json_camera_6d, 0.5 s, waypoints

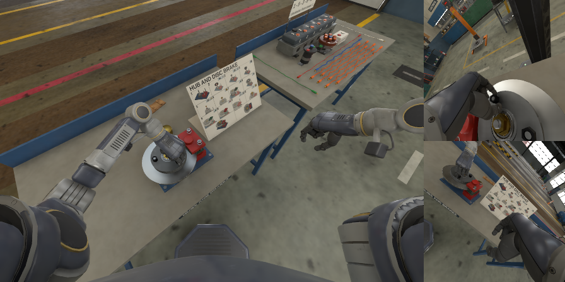R 309 6 523, 0 54 84, -71 -59 38, 16, tips 15 25 124, 15 69 125, 6 44 74, -10 40 66, -22 39 59. L -150 81 685, 0 54 84, -86 -43 28, 12, tips 14 -29 124, 15 -68 126, 7 -44 74, -10 -40 66, -21 -39 60. Base. Head 0 57. Camera 755, 0 -54 -84
{"right": {"position": [0.309, 0.006, 0.523], "rotation": [-0.708, 0.595, -0.381, -0.706, -0.595, 0.384], "gripper": 0.016, "thumb": [0.015, 0.025, 0.124], "index": [0.015, 0.069, 0.125], "middle": [0.006, 0.044, 0.074], "ring": [-0.010, 0.040, 0.066], "little": [-0.022, 0.039, 0.059]}, "left": {"position": [-0.150, 0.081, 0.685], "rotation": [-0.513, 0.725, -0.459, -0.858, -0.431, 0.278], "gripper": 0.012, "thumb": [0.014, -0.029, 0.124], "index": [0.015, -0.068, 0.126], "middle": [0.007, -0.044, 0.074], "ring": [-0.010, -0.040, 0.066], "little": [-0.021, -0.039, 0.060]}, "base": [0.000, 0.000, 0.000], "head": [0.002, 0.999]}

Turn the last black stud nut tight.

{"right": {"position": [0.309, 0.007, 0.522], "rotation": [-0.709, 0.595, -0.378, -0.706, -0.593, 0.387], "gripper": 0.016, "thumb": [0.015, 0.025, 0.124], "index": [0.015, 0.069, 0.125], "middle": [0.006, 0.044, 0.074], "ring": [-0.010, 0.040, 0.065], "little": [-0.021, 0.040, 0.059]}, "left": {"position": [-0.131, 0.068, 0.695], "rotation": [-0.513, 0.725, -0.460, -0.858, -0.432, 0.277], "gripper": 0.011, "thumb": [0.015, -0.029, 0.124], "index": [0.015, -0.065, 0.125], "middle": [0.007, -0.043, 0.072], "ring": [-0.010, -0.040, 0.066], "little": [-0.021, -0.039, 0.060]}, "base": [0.000, 0.000, 0.000], "head": [0.001, 0.999]}
